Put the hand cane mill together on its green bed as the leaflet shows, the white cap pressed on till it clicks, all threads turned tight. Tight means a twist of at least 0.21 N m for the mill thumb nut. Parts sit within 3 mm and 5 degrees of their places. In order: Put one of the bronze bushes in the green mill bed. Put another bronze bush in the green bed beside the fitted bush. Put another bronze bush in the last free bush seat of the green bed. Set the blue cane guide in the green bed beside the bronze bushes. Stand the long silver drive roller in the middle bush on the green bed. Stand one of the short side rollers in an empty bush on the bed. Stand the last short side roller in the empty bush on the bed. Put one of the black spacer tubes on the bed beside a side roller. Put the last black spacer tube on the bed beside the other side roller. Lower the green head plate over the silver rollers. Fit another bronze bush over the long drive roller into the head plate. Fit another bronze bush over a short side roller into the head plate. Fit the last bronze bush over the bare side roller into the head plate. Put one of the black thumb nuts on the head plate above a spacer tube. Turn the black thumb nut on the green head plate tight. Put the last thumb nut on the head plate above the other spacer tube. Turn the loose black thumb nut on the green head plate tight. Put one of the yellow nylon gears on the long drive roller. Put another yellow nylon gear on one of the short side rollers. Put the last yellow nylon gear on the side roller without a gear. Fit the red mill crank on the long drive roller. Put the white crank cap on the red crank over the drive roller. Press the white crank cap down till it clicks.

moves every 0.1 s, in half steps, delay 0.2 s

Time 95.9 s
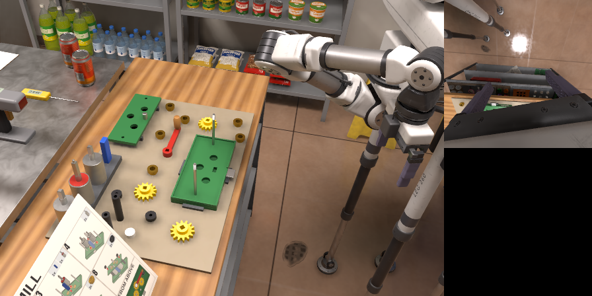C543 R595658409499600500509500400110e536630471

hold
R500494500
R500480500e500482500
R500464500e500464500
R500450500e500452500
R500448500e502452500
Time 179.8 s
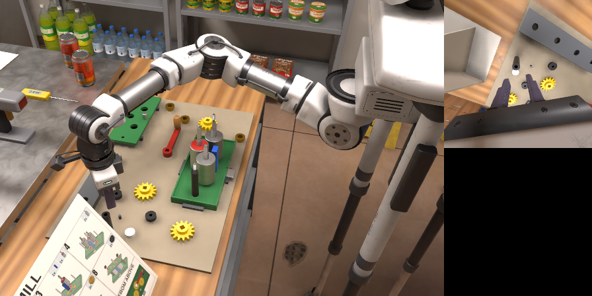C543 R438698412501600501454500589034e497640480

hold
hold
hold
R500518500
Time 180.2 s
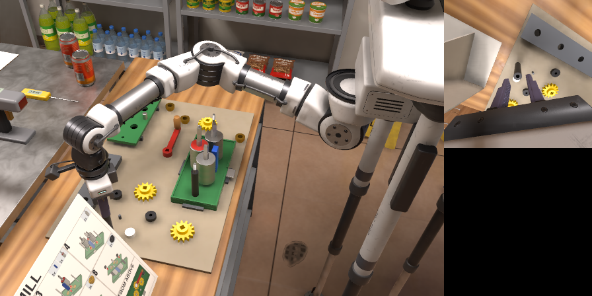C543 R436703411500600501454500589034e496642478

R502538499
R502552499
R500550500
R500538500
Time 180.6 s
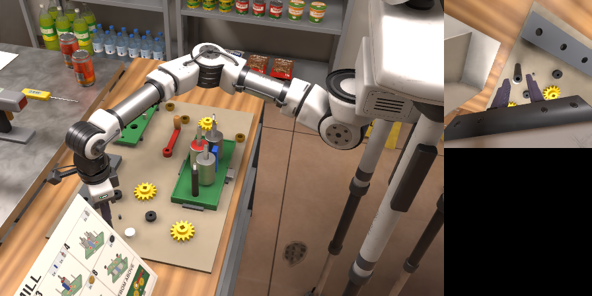C543 R436707411500600501454499589034e495644479

R500526500
R502512499
R500504500
hold
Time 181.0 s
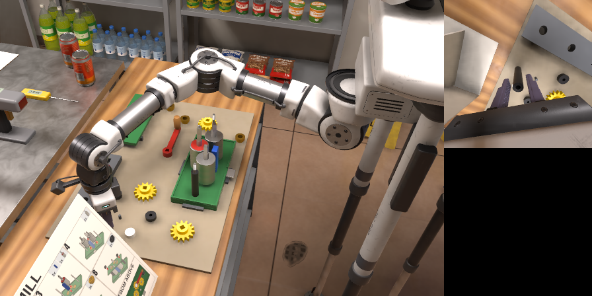C543 R436715411500600501454500589034e495648479

hold
hold
R500500500500500500466
hold
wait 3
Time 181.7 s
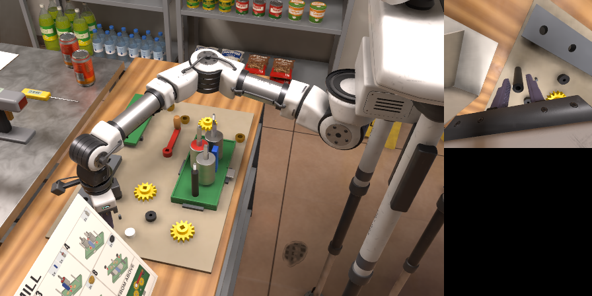C543 R436715411500600501454500589030e495648479

hold
R500490500
R500472500
R507444510500498500500
R523420527500496500500
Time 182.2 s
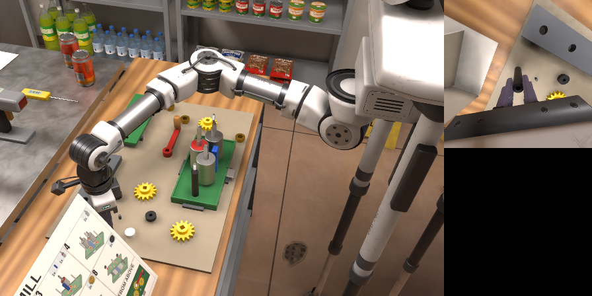C543 R436714411500600501454500589019e495648479

R540408551500492500500
R554412569499488498500
R563422583499484498500
R568430589499484498500e568468584
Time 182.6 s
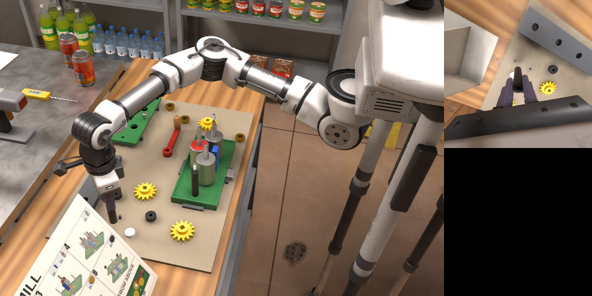C543 R440700416499600501451499587019e499640484

R573436593502484499500e574476583
R573442595502484499500
R574448597501482497500
R574450597499482498500
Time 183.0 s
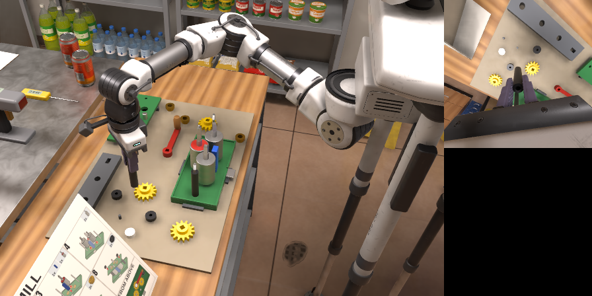C543 R453685433499600500442499582019e512633501

R575454598499482498500
R578458599499482498500
R579462601499482498500
R579466601502482499500
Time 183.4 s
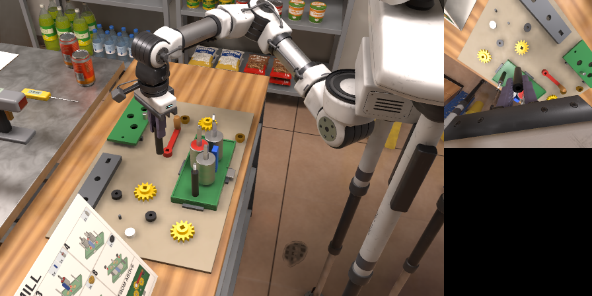C543 R468675453499600500433499574019e531630516

R578472604502482499500e619498543
R579480606500482500500e625494533
R578490604499482498500e625506528
R574504597499482498500e621504517
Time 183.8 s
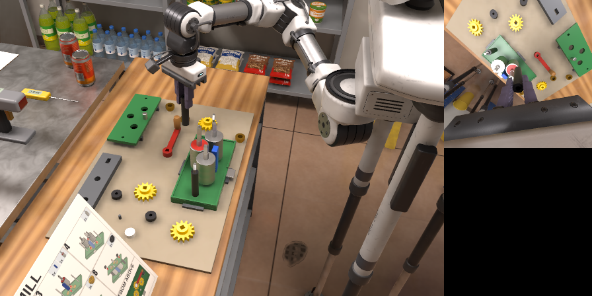C543 R483668473499600501424499565019e553631527

R560526577502486499500e597510509
R540544551502492499500e564520507
R519550524
R507540510500498500500
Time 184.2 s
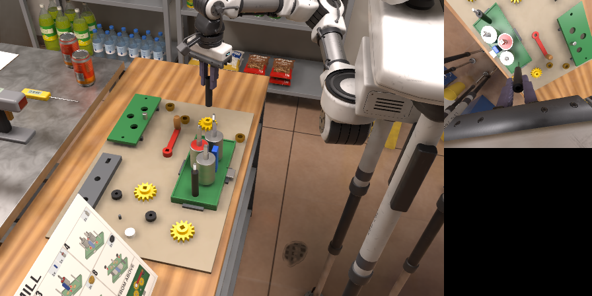C543 R498669492500600500417500556019e577632531

R501524502
R500510500
hold
hold
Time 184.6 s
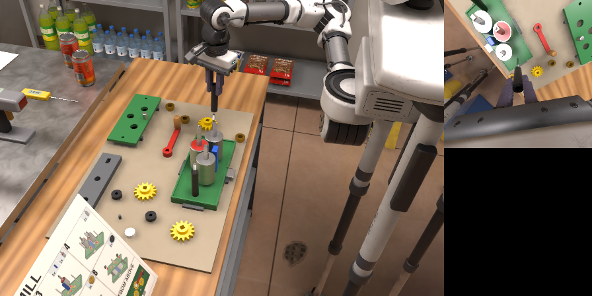C543 R500677496500600500416500554019e581637532

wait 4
R499502498
R499504498
R499508498
R499510498
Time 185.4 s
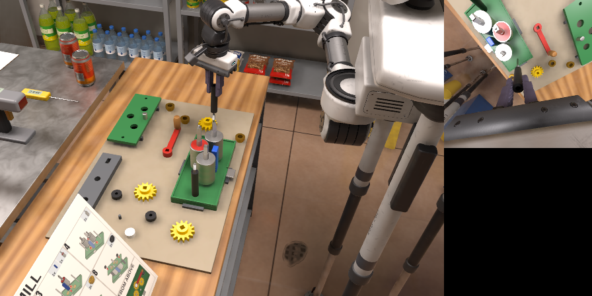C543 R500677495500600500416499554019e581637532

R500512500
R500512500
R498512501499500498500
R498512501
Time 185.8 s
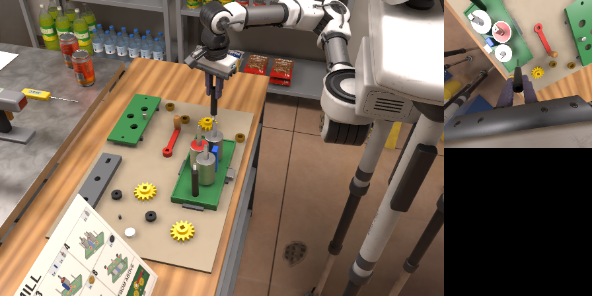C543 R500679495500600500416500554019e581638533

R496512502498500496500
R497510504498500496500
R497510504498500496500
R498512501
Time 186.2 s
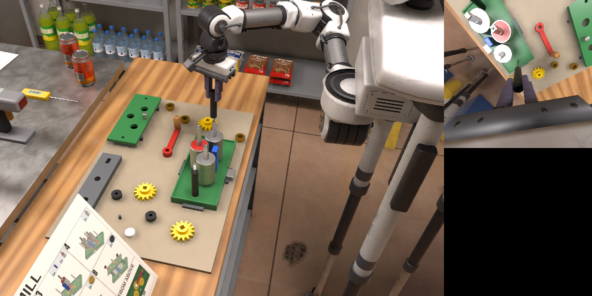C543 R500682495502600499416502554019e580639533

R498512501
R498512501
R498512501
R500514500502500504500
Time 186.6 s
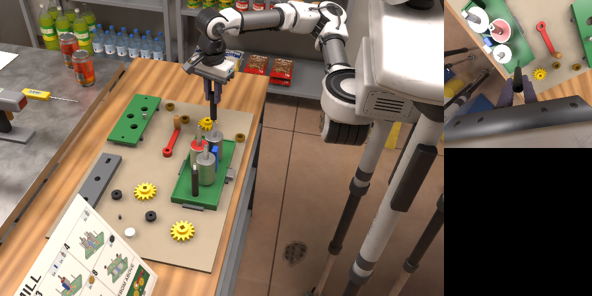C543 R499684495503600499416503554019e579640533

R502512499
R502510499503500505500
R502508499
R502506499502500504500
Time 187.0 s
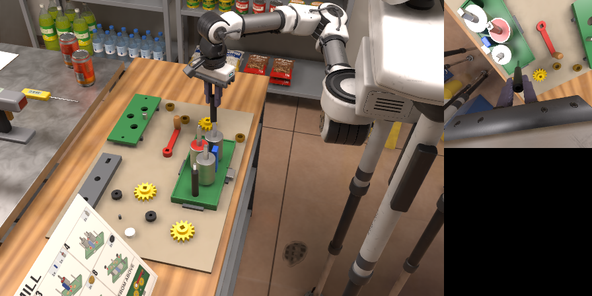C543 R500686495502600499416502554019e580641533

R502502499
hold
hold
hold
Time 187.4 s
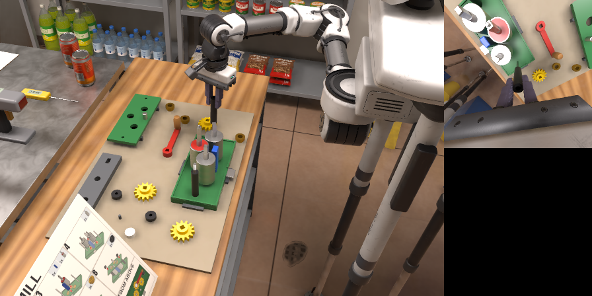C543 R500687495499600500416499554019e581642534

R500516500
R500534500
R500552500
R500558500
R500560500
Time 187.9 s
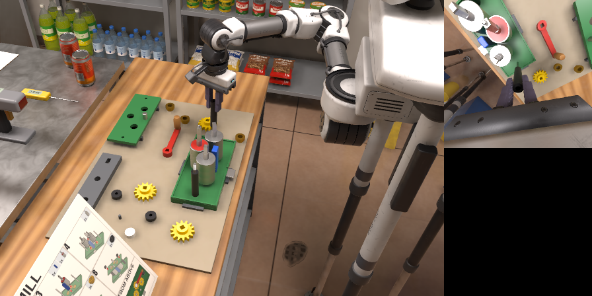C543 R500692495500600500416499554019e582643534

R500560500
R500554500
R500546500
R500532500
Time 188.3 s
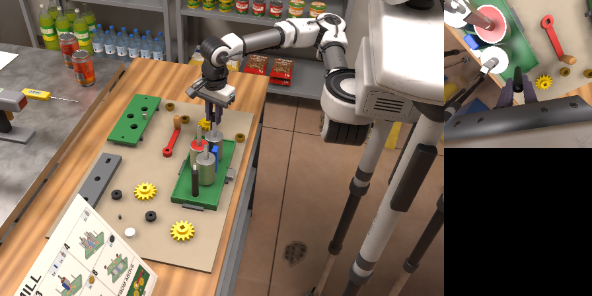C543 R500704495500600500416499554019e582649535

R500520500
R500508500
hold
hold
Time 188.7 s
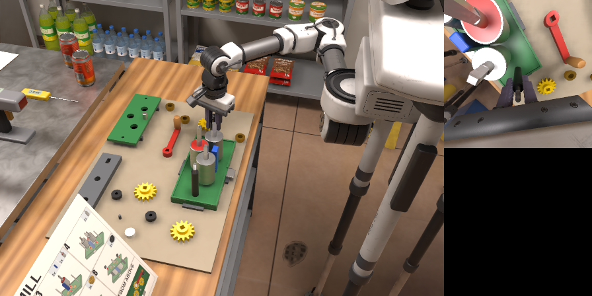C543 R500710495499600500416499554019e582652535

R500502500499500498511
hold
hold
hold
hold
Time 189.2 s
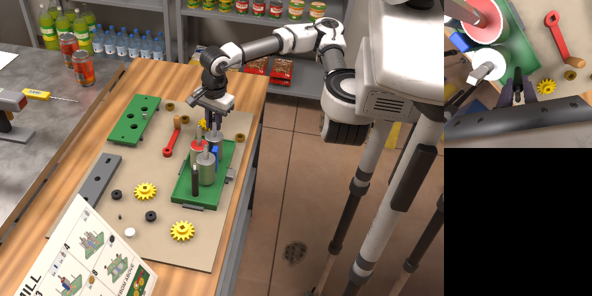C543 R500710495500600500416500554019e581652535

hold
R500490500
R500474500
R500450500
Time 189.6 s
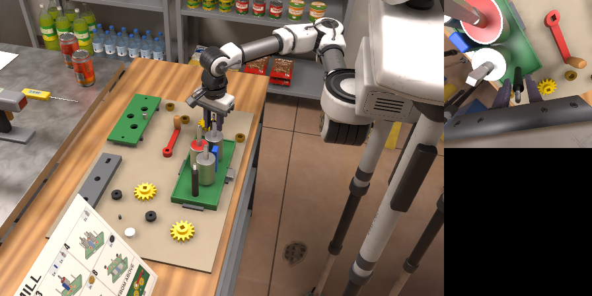C543 R500710495500600500416500554030e581652535

R500428500
R496424502
R491434505500498500500
R470458516500494500500
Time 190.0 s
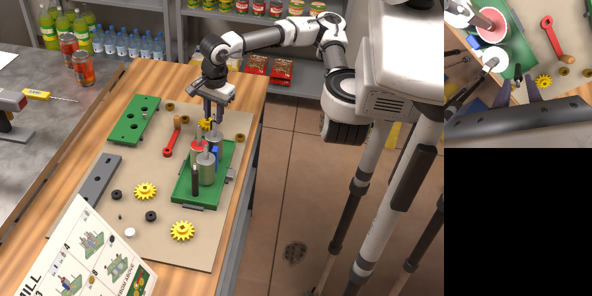C543 R500699495500600500416500554030e582648535

R440482531500488500500
R411504546500484500500
R395516554500482500500
R391522558502482499500
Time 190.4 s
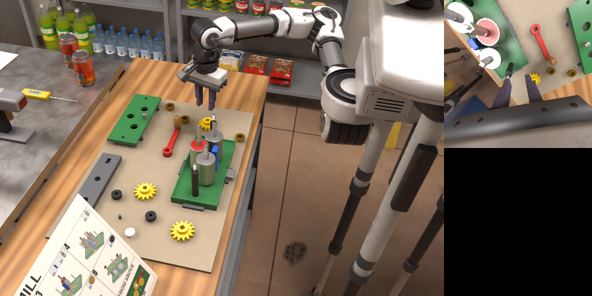C543 R492692499500600500413500549030e577643534

R389528559502480499500
R389532559501480502500
R389536559501480502500
R396538556501482502500
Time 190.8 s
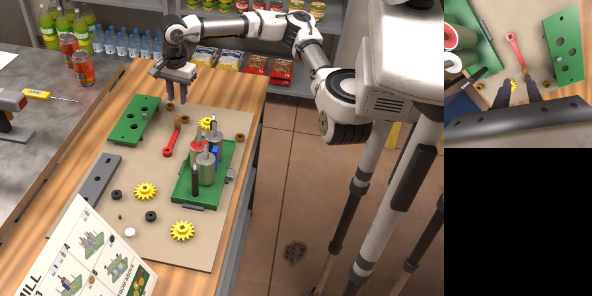C543 R469696511501600500407501537030e559646532

R404542549503482501500
R420544541503486501500
R441544530503490501500
R465540520501494502500
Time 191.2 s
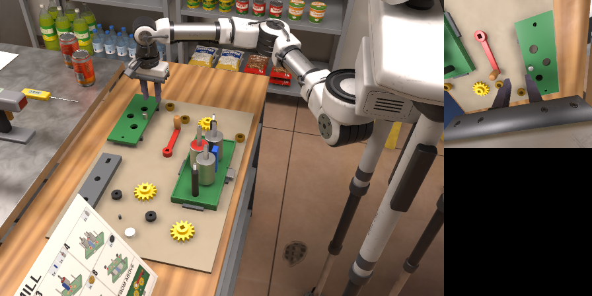C543 R449703521501600500403501525030e541650527

R485534510
R497522504
hold
R500502500
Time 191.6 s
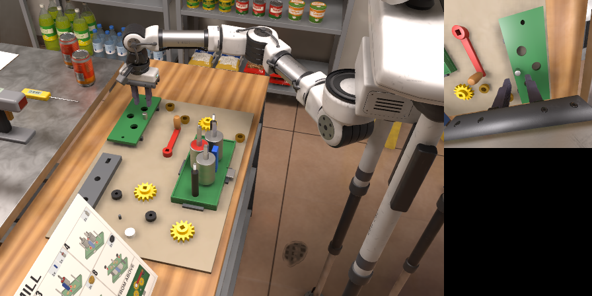C543 R443711524501600500402501522030e533654523

hold
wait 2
R500520500
R500540500
R500554500
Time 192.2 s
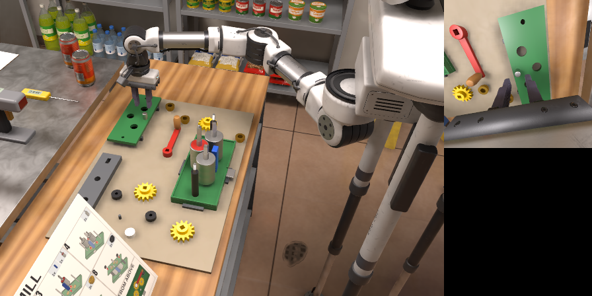C543 R443712524500600500402500522030e533655523

R500552500
R500540500
R500526500
R500512500
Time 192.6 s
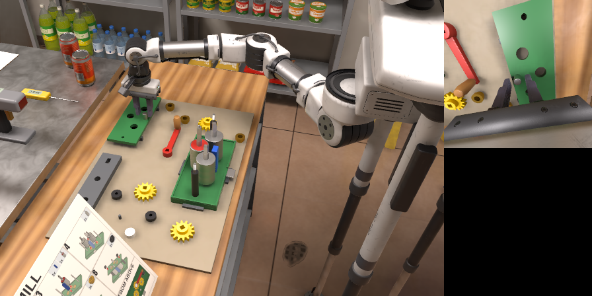C543 R443722524500600500402500522030e533659524

hold
R500500500
hold
hold
R500500500500500500470
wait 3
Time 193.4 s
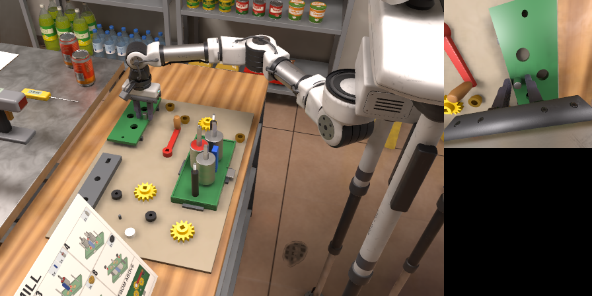C543 R443724524500600500402500522030e533661523

hold
hold
R502490499
R503474496
R511450487
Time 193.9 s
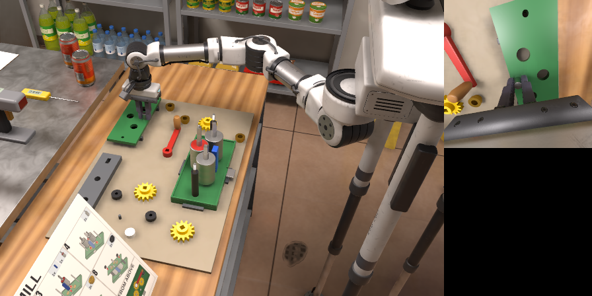C543 R443724524500600500402500522016e533661523

R528426472
R549412455e548464523
R560408442
R568414436
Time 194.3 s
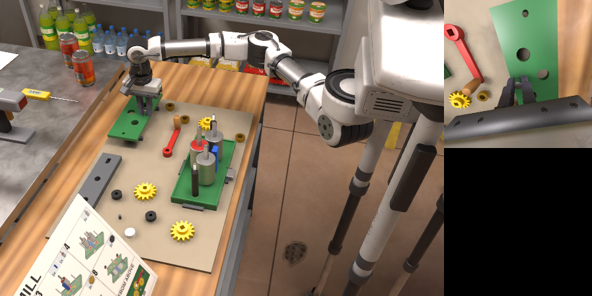C543 R446717521501600500402501522016e536657525

R573422431
R575426428
R574428426
R576430425
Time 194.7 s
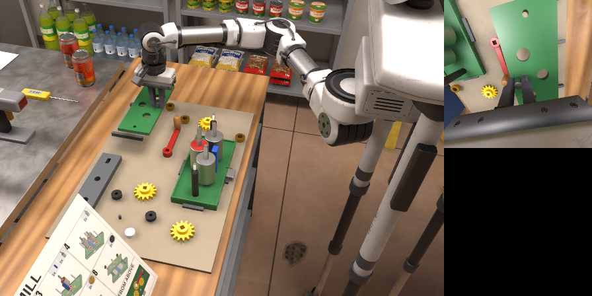C543 R459700509501600500402501522016e547649529

R578434424
R580436423
R581440422
R581444422
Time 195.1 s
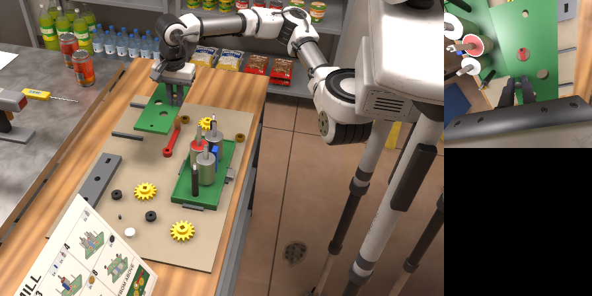C543 R474687495501600501402501522016e556642531

R581450422
R576460425
R571474432
R554494448
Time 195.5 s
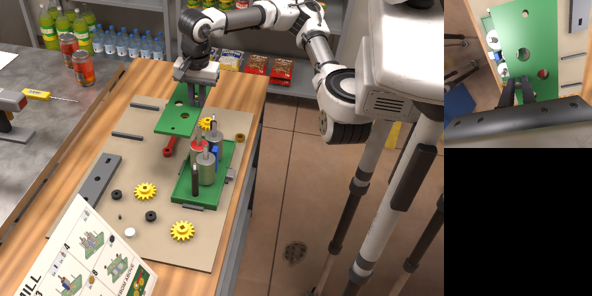C543 R491676479501600501402500522016e563635531

R535516467
R518528482
R507528492
R501516497
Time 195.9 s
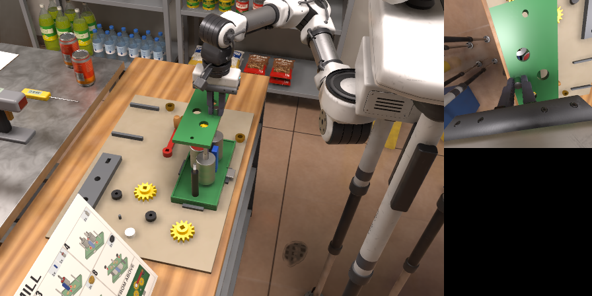C543 R502675469501600501402501522016e566633530

hold
R500498500
hold
hold
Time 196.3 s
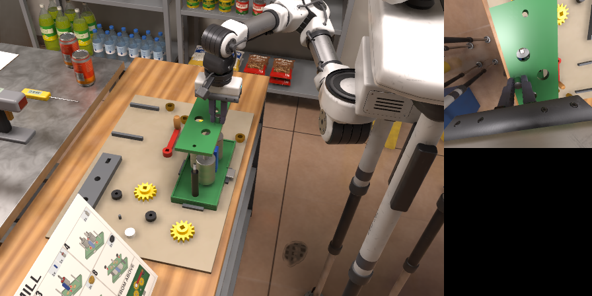C543 R503680468501600501402501522016e566635531

R500514500
R500532500
R499544498
R500542500
R500532500
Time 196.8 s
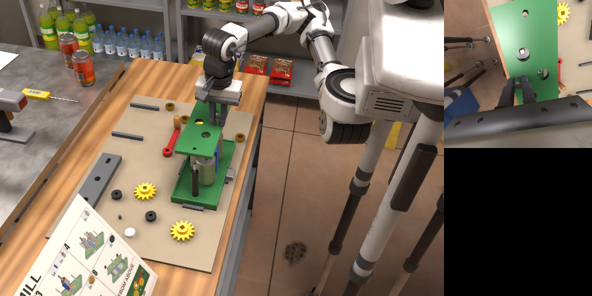C543 R503683468501600501402501522016e566636532

R500520500
hold
hold
hold
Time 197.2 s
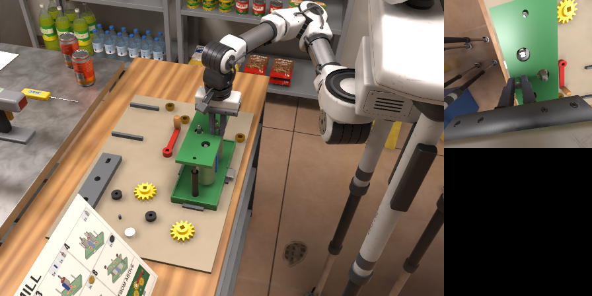C543 R503691468501600500402501522016e565640532

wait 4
R500498500
R500502500502500504500
R500506500
R500508500
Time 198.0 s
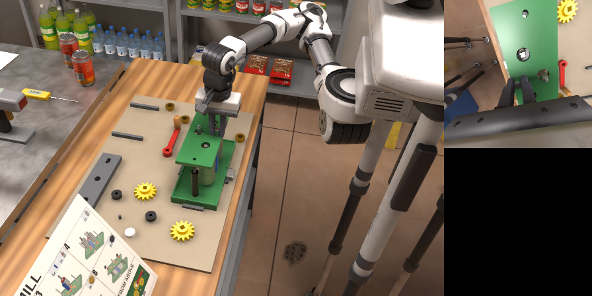C543 R503691468501600501402501522016e565640532

R502508499499500503500
R502508499
R500506500
R500506500
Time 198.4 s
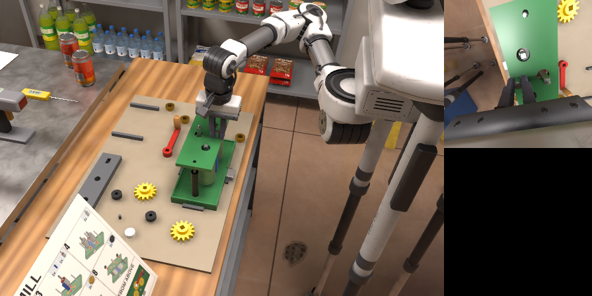C543 R503694468500600501402499522016e566641533

R500508500
R500508500
R500508500
R500506500
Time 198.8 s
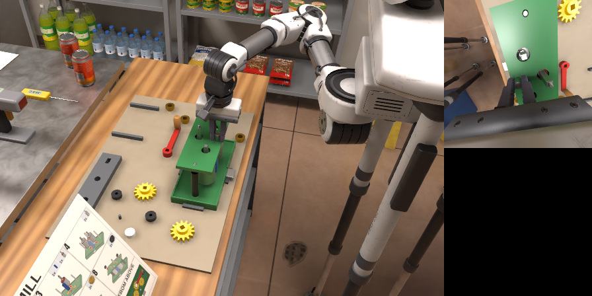C543 R503696468500600501402499522016e566642533

R500508500
R500508500
R500508500
R500506500
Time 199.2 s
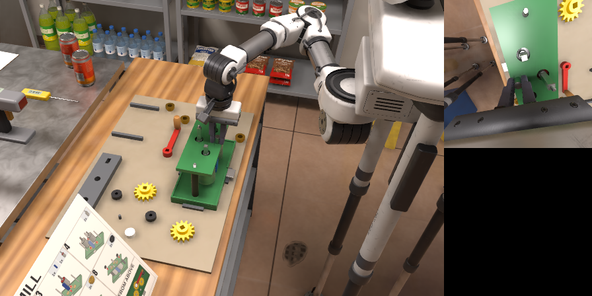C543 R503698468499600501402499522016e566643533

R500504500
hold
hold
hold
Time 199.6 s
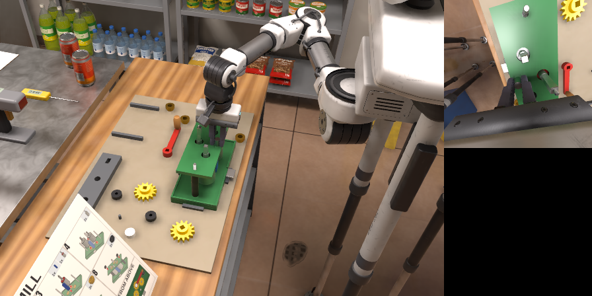C543 R503700468499600501402499522016e566644533

R500500500500500500528
hold
hold
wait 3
R500490500
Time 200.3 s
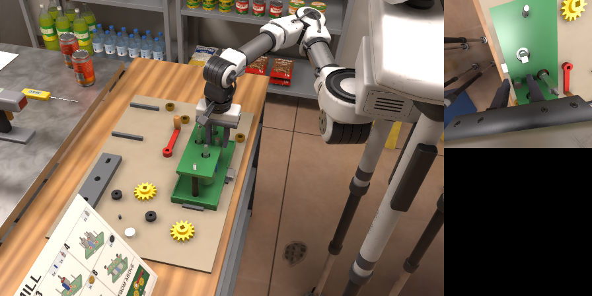C543 R503700468500600501402499522042e566644533

R500474500
R500452500
R500430500
R499424503500502500500
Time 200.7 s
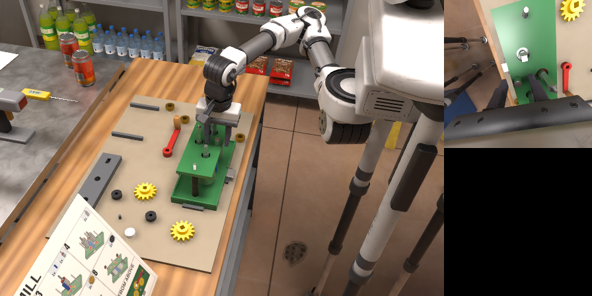C543 R503698468499600501402499522044e566643533

R497436508500504500500
R487460527500510500500
R474486554499522498500
R463506582499534498500
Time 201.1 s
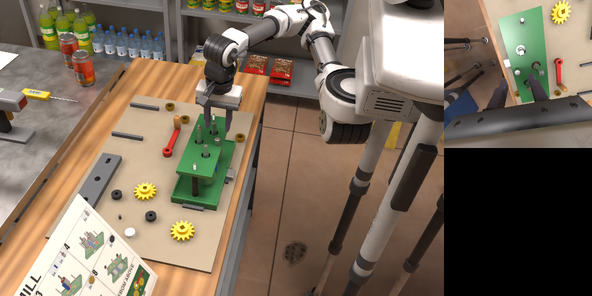C543 R503684468499600501403499523044e567637532

R456522599500540500500
R451532606500544500500
R450540609502544499500
R452546608502544499500
